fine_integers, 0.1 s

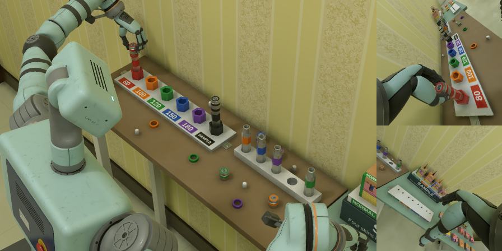R 317 -470 329, 0 0 -100, 100 0 0, 81, tips 13 -10 103, 18 89 104, 3 90 105. L 499 553 125, 0 0 -100, -57 82 0, 20, tips 13 -22 104, 20 -56 105, 5 -54 105. Base. Camera -212 -875 1237, 39 63 -67, 82 -57 -5
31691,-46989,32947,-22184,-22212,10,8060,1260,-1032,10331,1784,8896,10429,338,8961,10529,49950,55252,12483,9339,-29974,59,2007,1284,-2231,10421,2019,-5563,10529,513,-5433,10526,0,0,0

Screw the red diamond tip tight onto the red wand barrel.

31694,-47016,32934,-22172,-22200,-12,8060,1258,-1031,10331,1785,8896,10429,337,8961,10529,49962,55280,12518,9444,-29929,64,533,1336,-2531,10371,2019,-5462,10479,513,-5232,10476,8,-7,0
